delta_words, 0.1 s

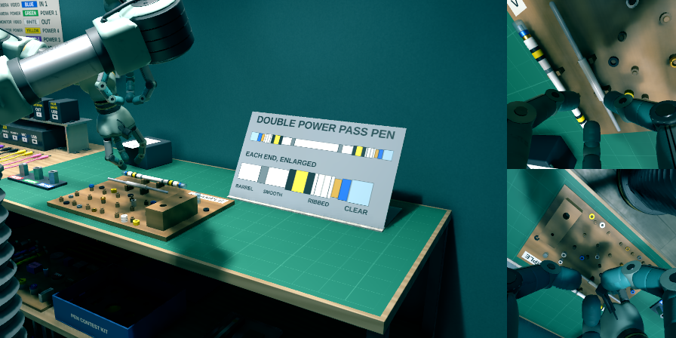R -264 165 1017, 0 100 0, -93 0 37, 21, tips 0 -19 133, 16 9 133, -16 9 133. L -324 340 1197, 16 94 29, -44 33 -84, 28, tips 0 22 147, 19 -11 147, -19 -11 147. Base. Camera 446, 0 29 96, 100 0 0

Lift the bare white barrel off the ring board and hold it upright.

R right 0 tipaway 0 open 1t500500499i500500500m500500500 L right 8 down 24 away 5 tipaway 1 cw 4 open 1t500500500i500500500m500500500 B500500500
